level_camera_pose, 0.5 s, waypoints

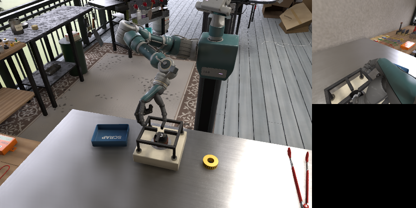R -28 582 678, 16 76 -62, -94 -7 -33, 72, tips 15 3 125, 24 90 126, 6 91 125, -10 40 66, -21 39 59. Base. Camera 736, -2 60 80, 100 3 0
R493645420516576438406493467072t500500500i500500500m500500500r500500500l500500500 B500500500

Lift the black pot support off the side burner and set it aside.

R489649421483581443404500528072i500499500
